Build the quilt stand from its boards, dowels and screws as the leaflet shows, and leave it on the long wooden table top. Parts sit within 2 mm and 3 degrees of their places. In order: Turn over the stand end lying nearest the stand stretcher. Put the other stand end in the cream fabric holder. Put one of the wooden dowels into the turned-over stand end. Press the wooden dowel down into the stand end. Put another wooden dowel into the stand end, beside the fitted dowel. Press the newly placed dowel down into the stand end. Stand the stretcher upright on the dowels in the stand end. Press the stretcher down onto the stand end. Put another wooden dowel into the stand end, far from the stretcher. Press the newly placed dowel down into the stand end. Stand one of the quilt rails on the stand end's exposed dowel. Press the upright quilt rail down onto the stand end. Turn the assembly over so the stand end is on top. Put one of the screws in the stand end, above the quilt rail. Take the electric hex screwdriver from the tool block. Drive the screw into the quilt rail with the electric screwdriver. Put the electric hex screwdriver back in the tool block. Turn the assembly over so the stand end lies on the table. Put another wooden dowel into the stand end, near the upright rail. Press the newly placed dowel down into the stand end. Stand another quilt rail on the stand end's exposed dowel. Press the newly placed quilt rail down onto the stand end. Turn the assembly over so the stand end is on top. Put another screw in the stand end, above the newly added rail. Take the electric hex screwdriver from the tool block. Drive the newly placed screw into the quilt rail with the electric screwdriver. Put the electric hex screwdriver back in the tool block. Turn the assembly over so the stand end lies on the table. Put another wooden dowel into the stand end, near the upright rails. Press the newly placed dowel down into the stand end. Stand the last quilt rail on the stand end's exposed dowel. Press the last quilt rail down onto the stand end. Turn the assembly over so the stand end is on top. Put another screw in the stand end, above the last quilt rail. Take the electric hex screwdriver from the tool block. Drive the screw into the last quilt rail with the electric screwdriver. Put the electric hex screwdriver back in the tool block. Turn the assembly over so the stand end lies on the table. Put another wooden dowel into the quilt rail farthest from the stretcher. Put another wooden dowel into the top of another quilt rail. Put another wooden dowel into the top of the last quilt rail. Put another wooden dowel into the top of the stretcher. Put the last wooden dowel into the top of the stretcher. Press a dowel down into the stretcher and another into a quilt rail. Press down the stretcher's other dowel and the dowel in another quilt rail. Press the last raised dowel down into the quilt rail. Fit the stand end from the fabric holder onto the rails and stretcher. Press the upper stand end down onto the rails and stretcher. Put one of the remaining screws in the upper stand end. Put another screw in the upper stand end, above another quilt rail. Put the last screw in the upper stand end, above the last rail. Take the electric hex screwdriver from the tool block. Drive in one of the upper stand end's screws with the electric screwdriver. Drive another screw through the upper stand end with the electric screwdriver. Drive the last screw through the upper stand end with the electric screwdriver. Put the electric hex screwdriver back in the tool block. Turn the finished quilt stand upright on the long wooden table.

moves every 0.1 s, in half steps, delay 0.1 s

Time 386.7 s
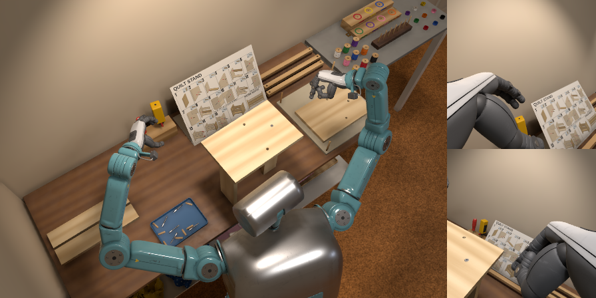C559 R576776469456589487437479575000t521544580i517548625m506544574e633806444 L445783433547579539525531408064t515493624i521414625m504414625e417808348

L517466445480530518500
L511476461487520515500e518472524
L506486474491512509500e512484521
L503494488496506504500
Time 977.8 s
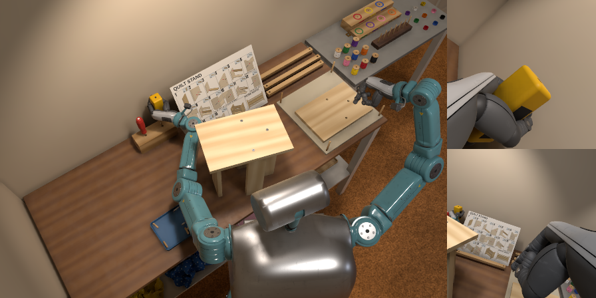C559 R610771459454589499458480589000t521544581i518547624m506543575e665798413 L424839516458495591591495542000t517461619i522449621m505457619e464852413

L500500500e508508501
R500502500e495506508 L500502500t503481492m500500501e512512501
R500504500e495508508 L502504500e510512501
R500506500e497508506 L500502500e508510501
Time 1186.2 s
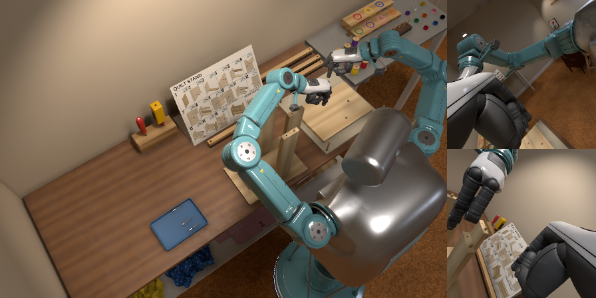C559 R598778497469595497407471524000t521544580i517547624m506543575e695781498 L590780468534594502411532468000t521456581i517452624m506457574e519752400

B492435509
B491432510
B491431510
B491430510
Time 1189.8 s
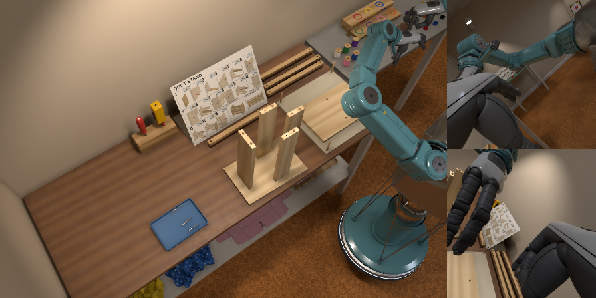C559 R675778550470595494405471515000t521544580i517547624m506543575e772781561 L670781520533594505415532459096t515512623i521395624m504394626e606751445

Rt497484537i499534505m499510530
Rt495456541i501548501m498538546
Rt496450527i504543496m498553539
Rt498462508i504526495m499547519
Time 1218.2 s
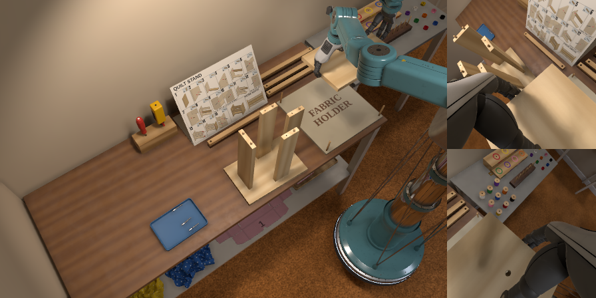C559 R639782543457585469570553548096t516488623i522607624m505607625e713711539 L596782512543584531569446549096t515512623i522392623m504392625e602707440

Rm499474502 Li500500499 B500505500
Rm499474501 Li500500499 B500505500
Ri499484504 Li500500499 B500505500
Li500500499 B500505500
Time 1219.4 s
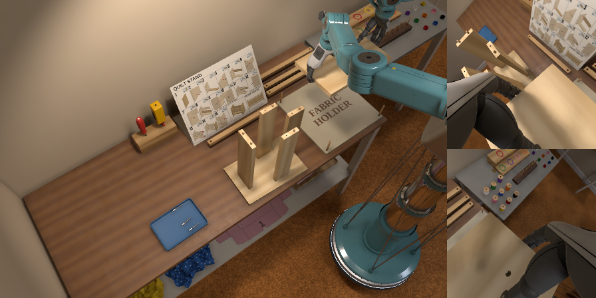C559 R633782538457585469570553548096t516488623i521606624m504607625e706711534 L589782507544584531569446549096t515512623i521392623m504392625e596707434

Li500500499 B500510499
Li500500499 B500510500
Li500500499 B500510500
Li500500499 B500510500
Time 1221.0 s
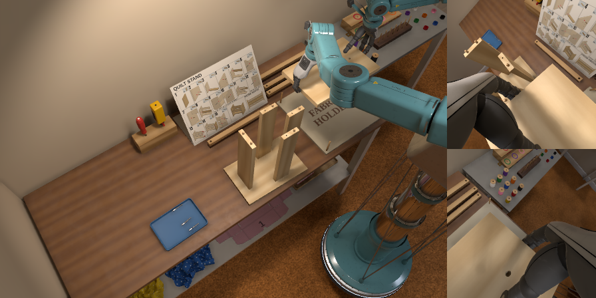C559 R620782526456585469570553548096t516488623i521606624m504607625e693711521 L576782495544584531569446548096t515512623i521392623m504392625e582707423

Li500500499 B500510499
Li500500499 B500510499
Li500500499 B500509500
Rm501472500 Li500500499 B500508500
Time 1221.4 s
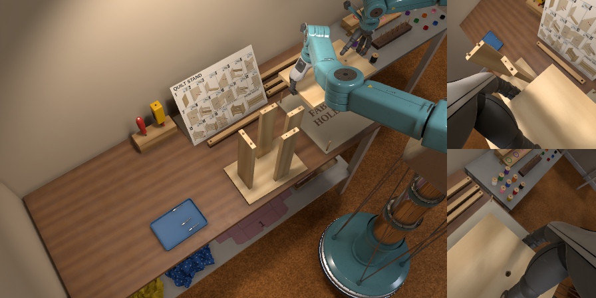C559 R617782523456585469570553548096t516488623i521606624m504607625e690711518 L573782493544584531569446548096t515512623i521392623m504392625e579707420

Li500500499 B500508500
Li500500499 B500509499
Li500500499 B500508499
B500507500
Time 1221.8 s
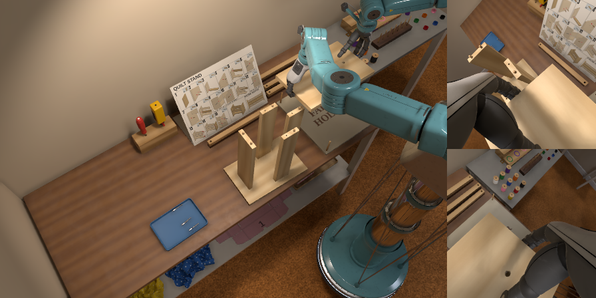C559 R614782521456585470570553547096t516488623i522606624m505606625e688711516 L570782490544584531569446548096t515512623i521392623m504392625e576707418

B500507500
Rm500472501 B500506500
B501506500
B501505500
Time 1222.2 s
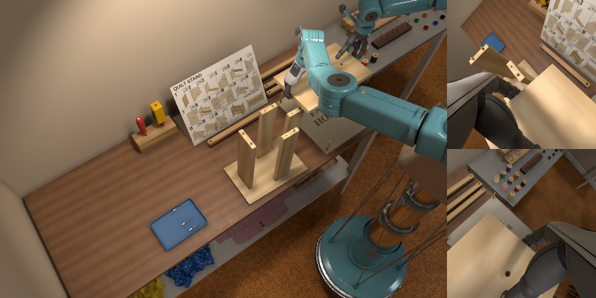C559 R612782519456585470570553547096t516488623i522606624m505606625e685711514 L568782489544584531569447548096t515512623i521392623m504392625e574707416

B500505499
Ri499484504m499472501 B500504499
B500503500
B500502500
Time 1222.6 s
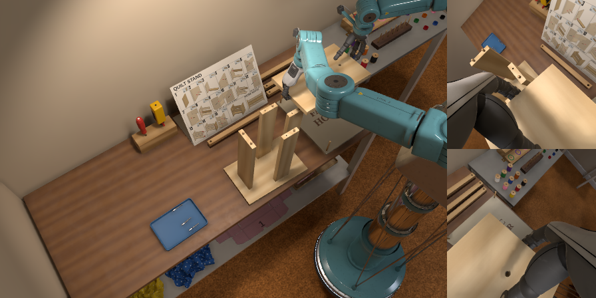C559 R611782518456585470570553547096t515488623i521606624m504606625e684711513 L567782488544584531569446548096t515512623i521392623m504392625e572707415

Ri499484503m500473501 B500502500
hold
B500501500
Ri499482504m501473501 B500503500
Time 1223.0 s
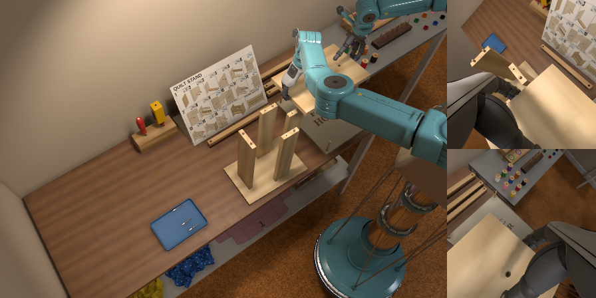C559 R610782518456585470570553547096t515488623i521605624m503606625e684711513 L566782487544584531569447548096t515512623i521392623m504392625e572707415

Ri500482504 B500512500
B500527499
B501542498
B501550497
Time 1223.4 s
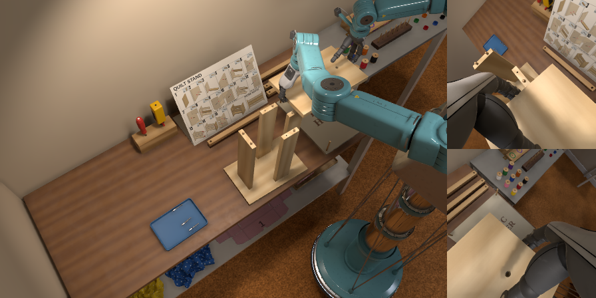C559 R604782512456584470570554547096t515488623i521605624m504606625e676711506 L560782482544585530570447548096t515512623i521392623m504392625e564707408

B501551498
B501545498
Rm500474502 B501532498
B500514499
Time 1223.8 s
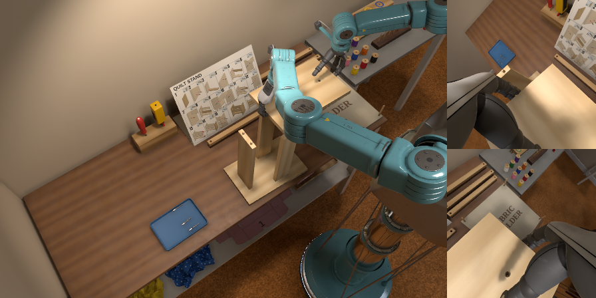C559 R587782497456585470571553547096t515488623i521605624m504606625e662711493 L543782467544584531570446547096t515512623i521392623m504392625e549707396

hold
B500498500
B500500500
B500502500
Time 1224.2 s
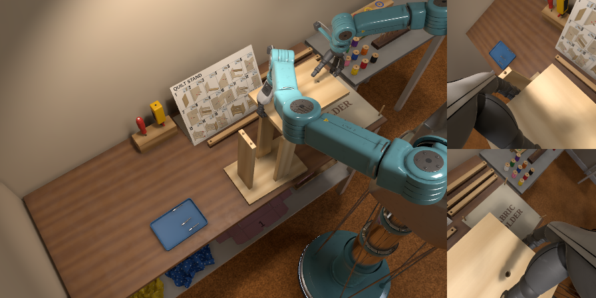C559 R590782499456585470571553546096t515488623i521605624m504606626e662711493 L545782469544585530570447547096t515512623i521392623m504392625e549707396

Li501500499 B500504500
Rm500474501 B500505500
B500505500
B500505500
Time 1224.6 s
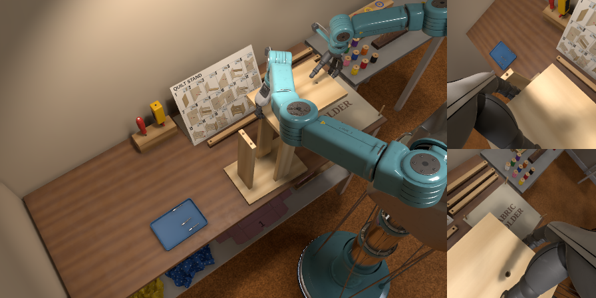C559 R587782497456585470571553547096t515488623i521605624m504606626e660711491 L543782467544584530570446547096t515512623i522392623m504392625e548707394

Li500500499 B501505500
Lm500537498 B501506499
Rm501475501 B500507499
B500508500
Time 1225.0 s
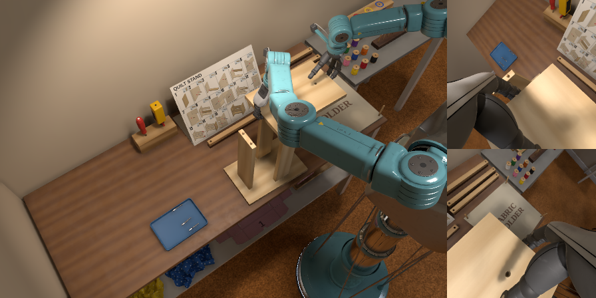C559 R585782496456585470571553546096t515488623i521605624m504606626e659711490 L541782466544585530570447547096t515512623i522392623m504393625e546707393

Li500500499m500536499 B500508500
Rm500475500 B500508500
Li500500499 B500508499
Li500500499 B500509499
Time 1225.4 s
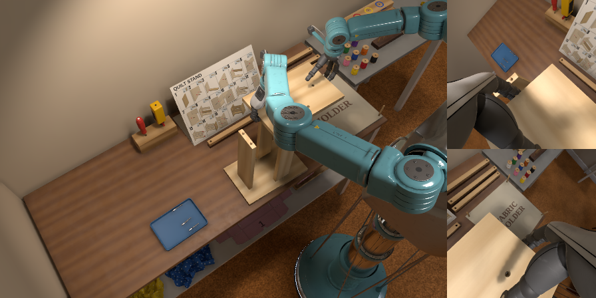C559 R583782494456585470571553546096t515488623i521605624m504606625e656711487 L539782463544585530570447547096t515512623i521392623m504393625e543707391

Li500500499 B500510500
B500510500
B500510500
Rm500476501 B500510499
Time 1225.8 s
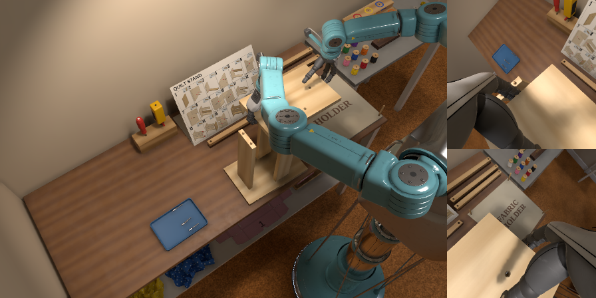C559 R580782491456585470571553546096t515488623i521605624m504606625e653711485 L535782461544585530570447547096t515512623i521392623m503393625e540707388

Li500499499 B501511499
B501511499
B500511500
Ri499483504 Li501499499 B500511500
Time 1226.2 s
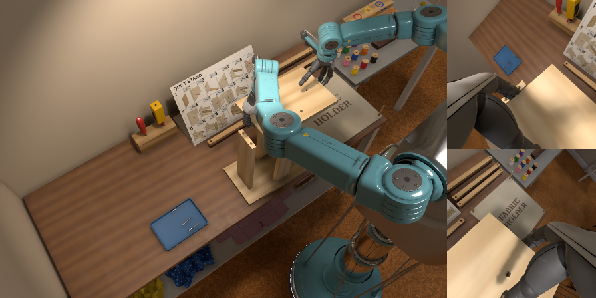C559 R576782488456585470571553546096t515488623i521605624m504606625e649711482 L532782458544585530570447547096t515512623i521392623m503393625e536707385

Li501499499 B500511500
Li501499499 B500510499
Ri499484504 Lm501535500 B500510499
Ri499484503m500477501 B500511499
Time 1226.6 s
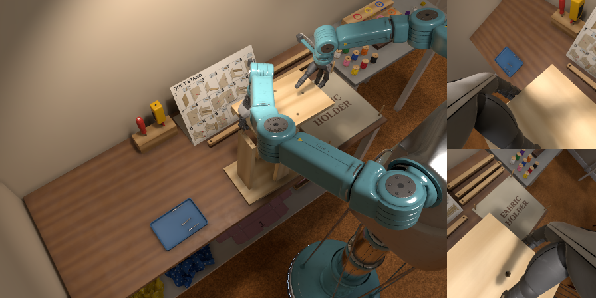C559 R573782485456585470571553546096t515488623i521606624m504606625e646711479 L528782455544585530570447547096t515512623i521392623m504393625e533707382

B500511500
Rm500477502 B500510500
Ri499482504 B501510500
B501510499
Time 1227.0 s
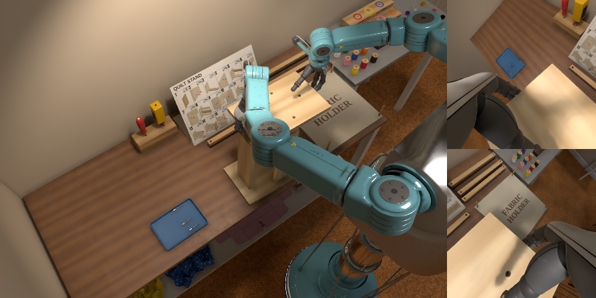C559 R569782482456585470571553546096t515488623i521606624m504607625e643711476 L525782452544584530570446547096t515512623i521392623m504392625e529707379

B500509499
Ri499482504 B500509500
B500509500
B500508500
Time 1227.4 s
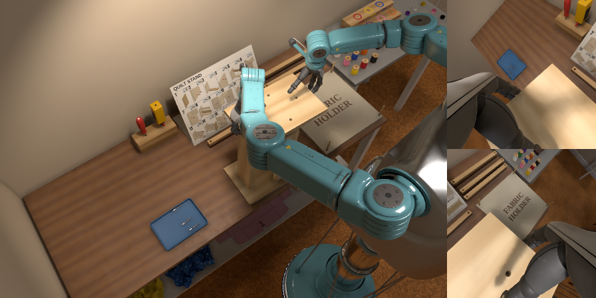C559 R566782479456585471571553546096t515488623i521606624m504607625e640711473 L522782449544584530570446547096t515512623i521392623m504392625e526707377

B500507499
B500507499
Ri500482504 B500507500
Rm501475501 B500506500
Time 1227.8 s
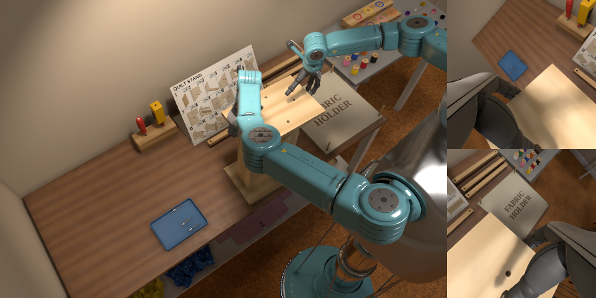C559 R564782478456585470571553546096t515488623i521606624m504607625e637711471 L520782448544584530570446547096t515512623i521392623m504392625e524707375

B500505500
B500505500
Li500500499 B500505500
Li500500499 B500504500
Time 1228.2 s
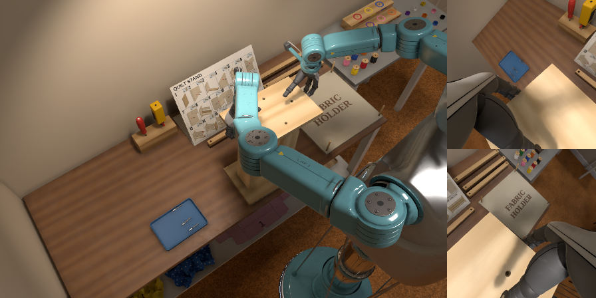C559 R563782476456585471571553546096t515488623i521606624m504607625e636711469 L518782446544584530570446547096t515512623i521392623m504392625e522707374

Rm500475501 Li500500499
Li500500499 B500502500
Li500500499
Li500500499m501536499
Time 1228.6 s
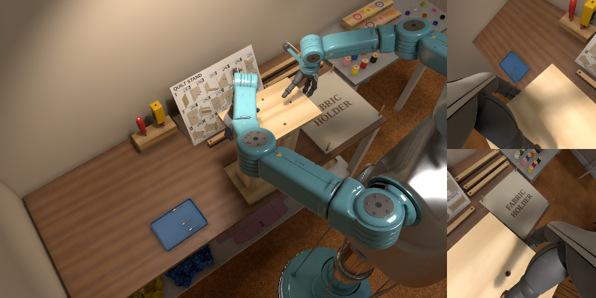C559 R562782475456585471571553546096t515488623i521606624m504607625e635711469 L518782446544584530570446547096t515512623i521392623m504392625e521707373

Li500500499
Li500500499
Li500500499
Li500500499
Li500500499
Li500500499
Li500500499
Li500500499
Li500500499
Rm499475501 Li500500499
Li500500499
Li500500499
Li500500499
Li500500499
Rm501474501 Li500500499
Li500500499
Li500500499
Li500500499
Li500500499
Li500500499
Li500500499
Li500500499
Li500500499
Li500500499
Li500500499
Li500500499
Li500500499
Li500500499
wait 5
Lm500536499
hold
Rm500474500
hold
hold
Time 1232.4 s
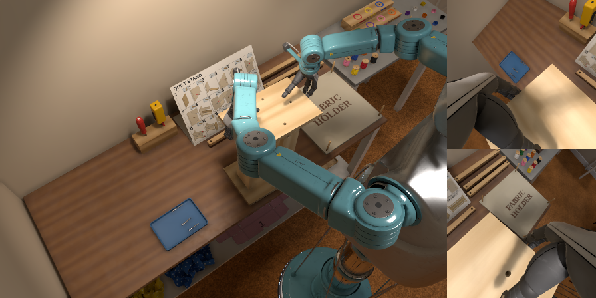C559 R562782475456585471571553546096t515488623i521606624m504606625e635711469 L517782446544584530570447547096t515512623i521392623m504392625e521707373

hold
hold
Rm500475501
hold
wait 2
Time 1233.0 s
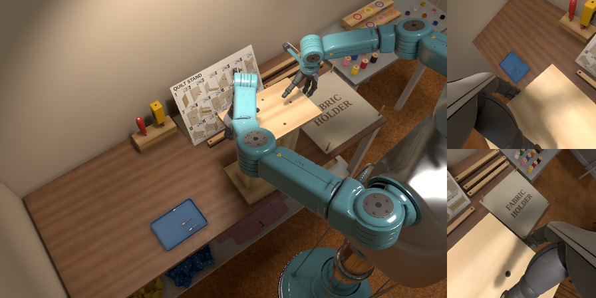C559 R562782475456585471571553546096t515488623i521606624m504606625e635711469 L517782446544585530570447547096t515512623i521392623m504392625e521707373

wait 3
R484502477497500510500m501475502 L535504513
R492510473499500512500 L542514508511502493500
R494514471499498512500 L544518504
R492510471 L540514505510502495500
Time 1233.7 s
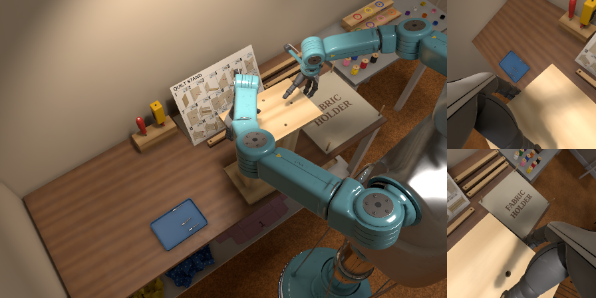C559 R564784475455585472571553547096t515488623i521605624m505606625e638712470 L519784445544584531571446545096t515512623i521392623m504393625e520708371

R488512475497498510500m500476501 L535514509
R482516478 L529518513i500500499
R479512482 L527516514
Lm501535500
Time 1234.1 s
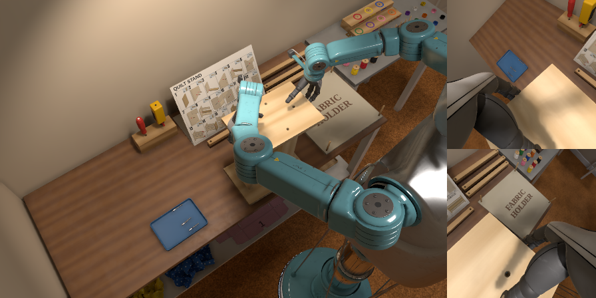C559 R565788474454585473570553547096t515488623i521605624m504606625e639714469 L520788444543584532572446544096t515512623i521392623m504393625e520710370

Li500499499
Rm500477501 Li500499499
Li500499499
Li500499499
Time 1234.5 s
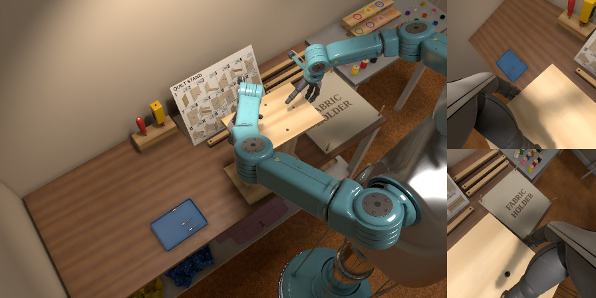C559 R565788474454585473570553547096t515488623i521605624m504606625e639714469 L520788444543584532572446544096t515512623i521392623m504393625e520710370

Li500499499
Ri499483504m500478501 Li500499499m501534500
Li500499499
Ri499484504 Li500499499
Ri499485503 Li500499499
Li500499499m500534500
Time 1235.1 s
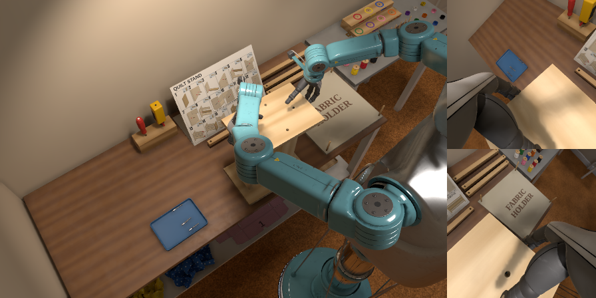C559 R565788474454585473570553547096t515488623i521605624m504606625e639714469 L520788444543584532572446544096t515512623i521392623m504393625e520710370

hold
Ri499484504
Ri499485503m500479501
hold
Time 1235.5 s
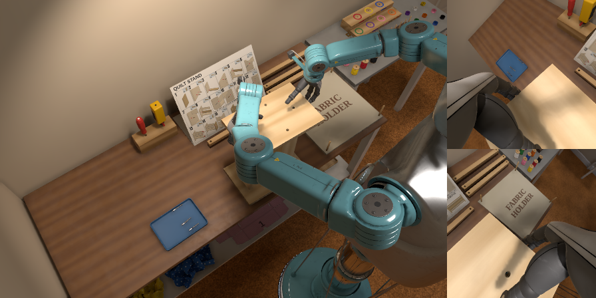C559 R565788474454585473570553547096t515488623i521605624m504606625e639714469 L520788444543584532572446544096t515512623i521392623m504393625e520710370

Ri500485503 Li500498498
Ri500483504
hold
Rm501480501
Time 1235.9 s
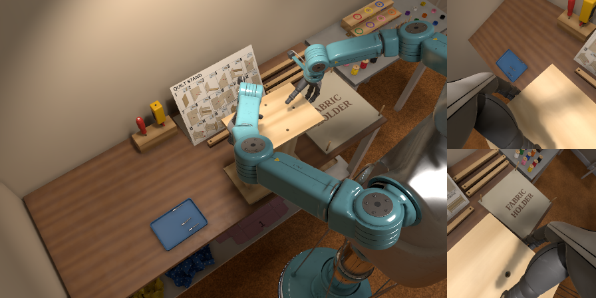C559 R565788474454585473570553547096t515488623i521605624m504606625e639714469 L520788444543584532572446544096t515512623i521392623m504393625e520710370

Ri500484503 Li501498499
Ri500485503
Lm501534501
hold
